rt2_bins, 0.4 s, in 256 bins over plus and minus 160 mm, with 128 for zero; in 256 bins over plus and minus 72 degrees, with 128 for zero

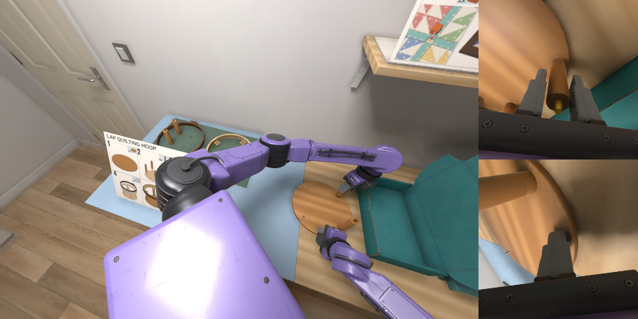R 435 16 877, 44 38 -81, -61 -54 -58, 0. L 619 81 934, 1 0 -100, 97 -23 1, 33. Base. Head 58 54. Camera 88 63 1533, 31 51 -80, 85 -52 0

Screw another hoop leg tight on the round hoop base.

0 128 128 128 128 128 128 254 128 128 128 128 128 210 166 128 128 128 128 128
